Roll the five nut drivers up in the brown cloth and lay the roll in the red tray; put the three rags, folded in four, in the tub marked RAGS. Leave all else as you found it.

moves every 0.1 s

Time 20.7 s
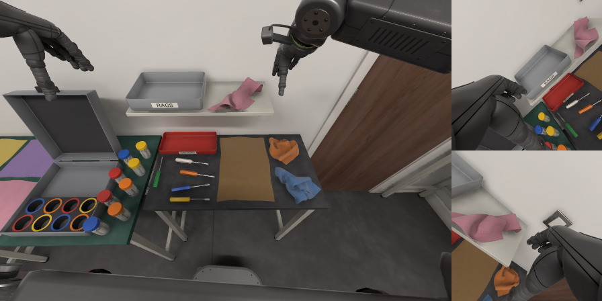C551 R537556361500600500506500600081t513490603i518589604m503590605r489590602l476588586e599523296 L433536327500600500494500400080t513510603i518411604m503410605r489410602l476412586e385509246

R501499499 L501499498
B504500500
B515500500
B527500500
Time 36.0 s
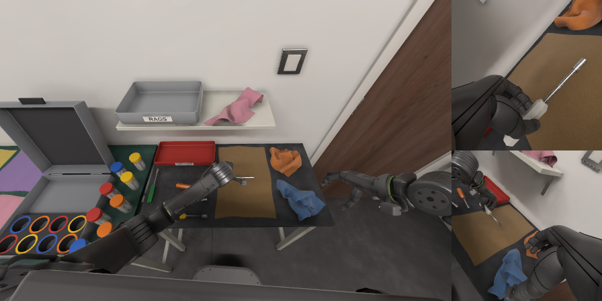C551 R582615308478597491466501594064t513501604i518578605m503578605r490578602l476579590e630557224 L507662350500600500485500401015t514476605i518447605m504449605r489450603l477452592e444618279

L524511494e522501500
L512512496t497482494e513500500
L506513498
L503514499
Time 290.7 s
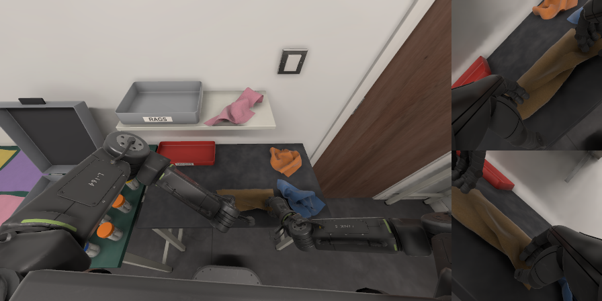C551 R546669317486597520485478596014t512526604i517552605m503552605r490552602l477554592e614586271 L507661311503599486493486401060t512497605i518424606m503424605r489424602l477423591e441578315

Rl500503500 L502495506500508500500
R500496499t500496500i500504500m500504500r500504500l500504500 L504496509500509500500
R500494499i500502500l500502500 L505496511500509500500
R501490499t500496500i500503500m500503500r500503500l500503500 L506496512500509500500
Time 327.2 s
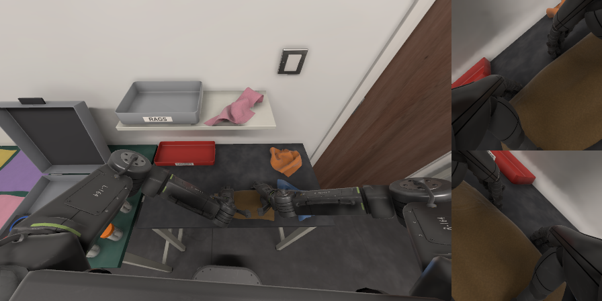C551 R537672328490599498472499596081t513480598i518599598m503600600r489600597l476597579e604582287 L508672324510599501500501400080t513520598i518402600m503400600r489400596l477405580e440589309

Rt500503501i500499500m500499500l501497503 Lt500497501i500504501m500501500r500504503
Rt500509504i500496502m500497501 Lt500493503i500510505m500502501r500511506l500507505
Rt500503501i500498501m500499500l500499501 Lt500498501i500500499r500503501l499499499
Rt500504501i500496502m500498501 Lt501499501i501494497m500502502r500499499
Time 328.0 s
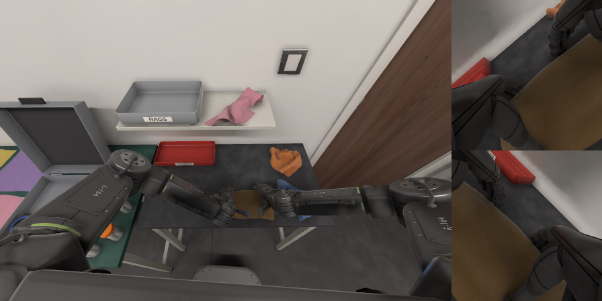C551 R537672328490599498472499596081t513488601i517594601m503596601r489595599l476593582e604582287 L508672324510599501500501400080t513517600i518404600m503404602r489404599l476408583e440589310

Rt500500501i500497502m500496503r500497502l500497502 Lt500496502i500504502m500504502r500504502
Rt500499500i500499501m501500500r500496502l500497502 Li500501500m500501500r500505503l500504503
Rt500509502i500494502m500497500r500495502l500497502 Lt500488503i500504501m500502500r500505502l500503502
Rt500501500i500498501m500499500r500498501l499500500 Lt500481504i500508503m500504501
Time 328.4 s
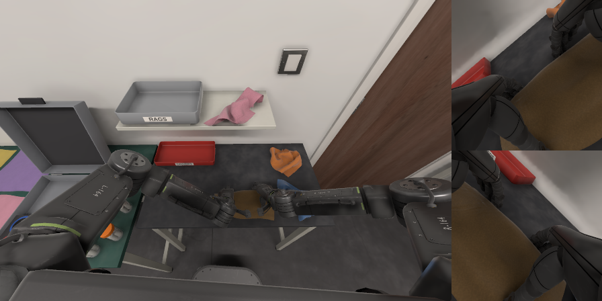C551 R537672328490599498472499596081t513489602i517591603m504594602r489590602l477588586e604582287 L508672324510599501500501400080t513511602i518408602m503407603r489409602l477411585e440589309

Rt500507502i500495502m500497502r500497500l500498501 Lt500480503i499509503m500505501
Rt500512502i500493502m500496501 Lt500486502
Rt500517503i500490503m500495502r500497500 Lt500490501i500506502m500503501r500501500
Rm500495501 Lt500483502i500513504m500510502r500504500l500503502
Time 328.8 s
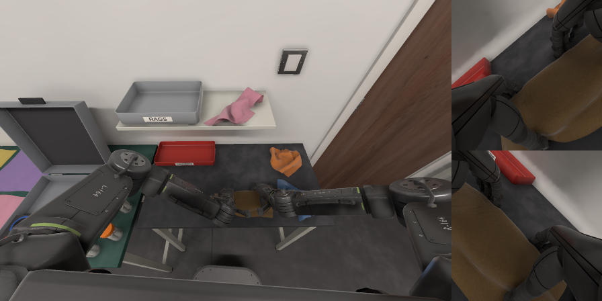C551 R537672328490599498472499596079t513497604i517587605m504589604r489587602l477584588e604582288 L508672324510599501500501400076t513499605i517410603m503411604r489411602l477413586e440589310

Rt500518502i500486502m500489501r500495500l500499501 Lt500489502i500513504m500508502r500509500l500507504
Rt501514502i500488502m500491501r500493500l500497502
Rt501510501i500489501m500494500r500495500l500498501 Lt500482501i500515504m500508501
Rt500494499i500502499m500501500r500500501l499500500 Lt500490499i500507501m500504500r500503500l500502501
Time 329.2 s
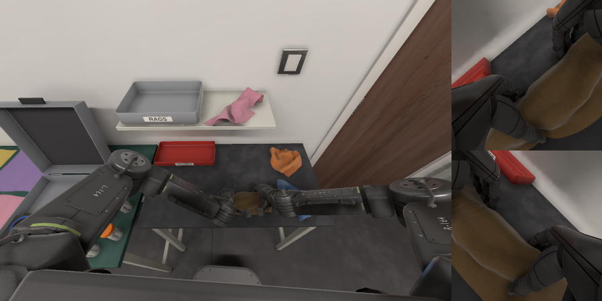C551 R537672328490599498472499596060t513507606i518578606m504580605r490582602l477582589e604582288 L508672324510599501500501400060t513492607i517421607m503418606r490419602l477419589e440589310

R499500499t500492498m499500500r500499500l499500500 Lt500492499
Rt500497499i500501500m500497500r500494500l500496502 Lt500491499i500507500m500504500r500502500l500501501
Rt500508500i500495500m500494500r500493500 Lt500490499i500508500m500505500r500503500l500502501
Rt500515501i500492501m500494500r500494500l500496501 Lt500493499r500504500l500503501
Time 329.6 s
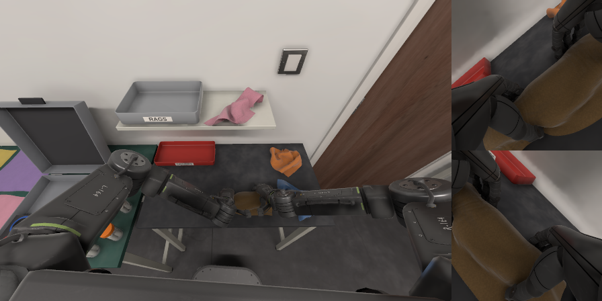C551 R537672328490599498472499596065t513501605i518580606m503578605r490577602l477578591e604582287 L508672324510599501500501400050t513486606i517423607m503422606r490422602l477421590e440589310

Rt500515500i500491501m500495500r500496500l500497501 Lt500493498m500504499l500503501
Rt501517498i500489500m500494499r500496500l500496501 Lt501488496i500515498m500512499r500506500l500506501
Rt501515498i500490500m500494500r500496500 Lt500492497i500511498m500510499r500508500l500506501
Rt501516497i500487499m500492500r500494500l500494500 Lt500499499i500506499m500506500r500506500l500503500
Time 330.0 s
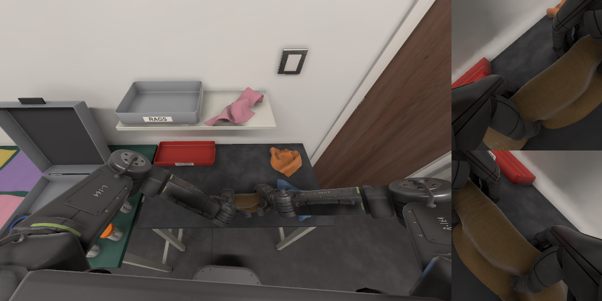C551 R537672328490599498472499596042t513517604i518571606m503571605r490572602l477573592e604582287 L508672324510599501500501400032t513478604i517433606m503433605r490429602l477427592e440589309

Rt500509498m500492500r500491500l500492500 Lt499509501i500499500m500498501r500501500
Rt500505499i500492499r500492500l500492500 Lt499514501i500495500m500495501r500497500l500498500
Rt500503499r500494500 Lt499514501m500495500l500499500
Rm500497500r500495500l500495500 Lt500508500l500499500
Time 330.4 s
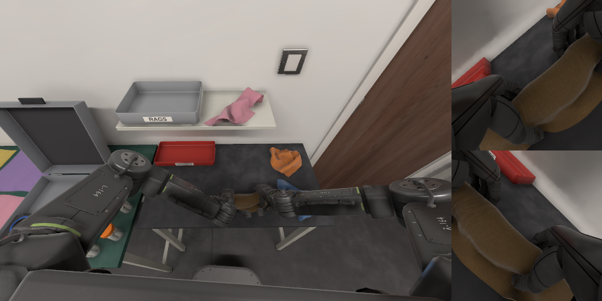C551 R537672328490599498472499596035t513518604i518567605m503564605r490563602l477564592e604582287 L508672324510599501500501400047t512490605i517430606m503430606r490429602l477427592e440589309

Rt500501500r500496500
Rt500501500
Rl500498500 Lt500497500i500502500m500503500r500503500l500504500
Rt499500500i500499500m500501500r500501500l500501500 Lt500495500m500501500r500505500l500506500
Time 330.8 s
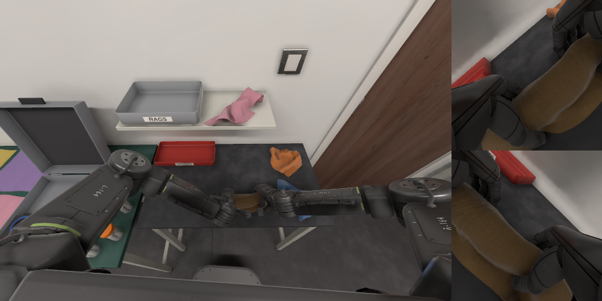C551 R537672328490599498472499596036t513516604i518566605m503562605r490559602l477561592e604582287 L508672324510599501500501400051t513493604i517429605m503429605r490429602l477427592e440589309

Rt499498500i500501500m500503500r500506500l500505500 Lt501487499i500506500m500503500r500505500
Rt499496500i500502500m500505500r500509500l500508500 Lt501479497i500510499m500505499r500504500l500503500
Rl500507500 Lt501478496i500511499m500507499r500504500l500503500
Rt500497500i500501500 Lt501486497i500509499m500507499r500506500l500505500
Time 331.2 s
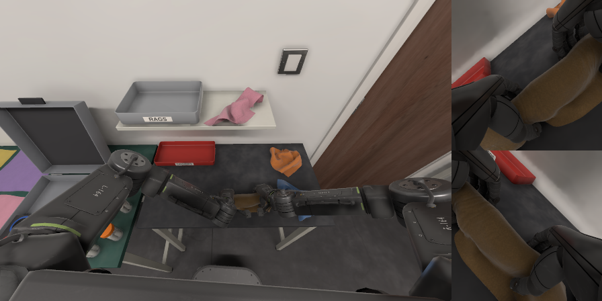C551 R537672328490599498472499596042t512512604i518567605m503567605r490567602l477568592e604582287 L508672324510599501500501400031t513478603i518435605m503434604r490434602l477433591e440589309

Rt500503500i500497500m500497500r500497500l500498500 Lt500492498i500508499m500505500r500507500l500507500
Rt500506500i500497500m500499500r500494500l500494500 Lt500497500i500506499r500506500l500507500
Rt501515498i500493499m500497499 Lt500499501i500504500
Rt502522496i499489499m500496499 Lt499500500r500502500l500501500
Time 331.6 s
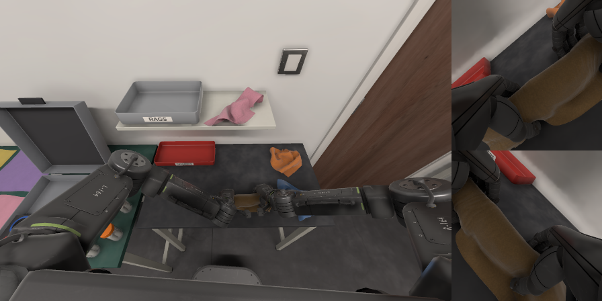C551 R537672328490599498472499596041t512513604i518567605m503566605r490563602l476564592e604582287 L508672324510599501500501400028t514479604i518438605m503439604r490442602l477437591e440589309

Rt502523495i499488498m500495499 Lt499497499i500503500l500501500
Rt502520495i500488498m500495499r500497500l500498500 Lt500488497i500507499m500503500r500502500
Rt501517495i500488498m500495499r500496500l500496500 Lt501480495i500511498m500505499l500502500
Rm500495500r500496500l500496500
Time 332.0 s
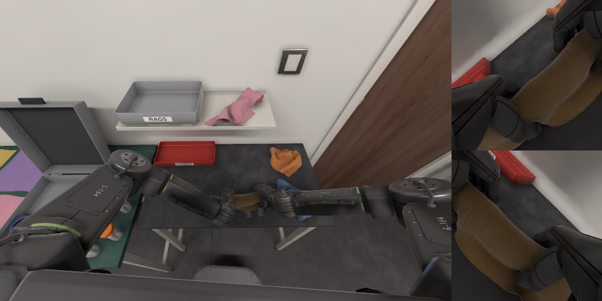C551 R537672328490599498472499596025t513523603i518562604m503560604r490560602l476562592e604582287 L508672324511599501500501400027t514480604i518438605m503441604r490442603l477437591e440589309

Rt501516495r500497500l500496500
Rt502517495i500489499m500497500r500497500
Rt502516495m500497500r500497500l500497500 Lt501482495i500511498m500503500
Ri500489498r500497500
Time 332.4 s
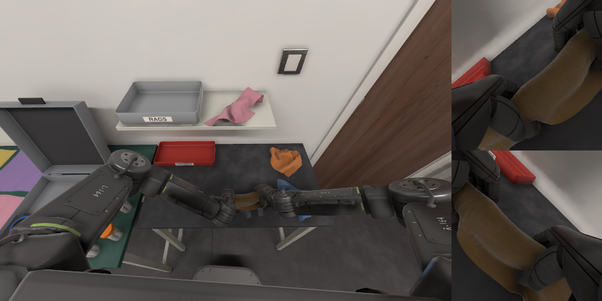C551 R537672328490599498472499596021t513525603i518560605m503557604r490557602l476559592e604582287 L508672324511599501500501400024t514478604i518439605m503442604r490443602l477437591e440589309

Rt502518494i500488497m500497499r500497500l501497499 Lr500502500
Rm500497499
hold
Ri499489498
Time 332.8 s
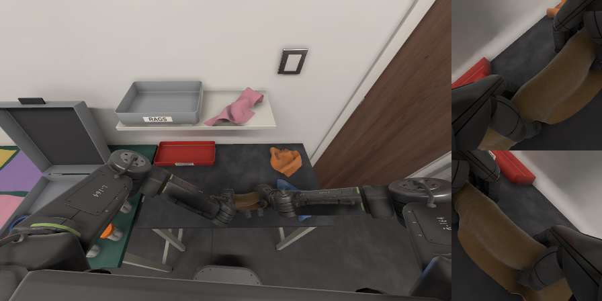C551 R537672328490599498472499596019t512525604i518558604m503555604r490554603l477556591e604582287 L508672324511599501500501400024t514478604i518440605m503444604r489443603l477436591e440589309

Rm500498500r500499500
Rl500498500
Rt503518494m500497500r500499500
Ri500490498r500499500
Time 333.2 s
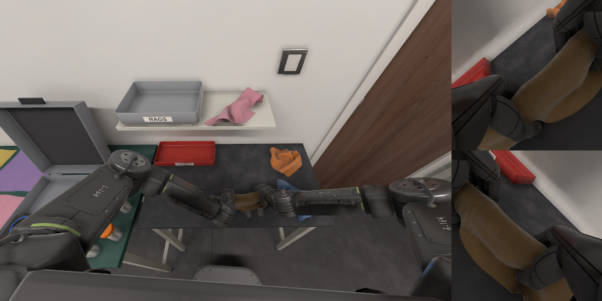C551 R537672328490599498472499596017t512526604i517557604m503554604r490553602l477555591e604582287 L508672324511599501500501400024t514478604i518440605m503444604r489443603l477436591e440589309

Rt503519494r500499500
Ri500489498r500498500l500498500
Rm500497499l500497500 Lt500482495i499511498r500502499l500502500
Rt502514494i500490497r500498500 Lm500502499
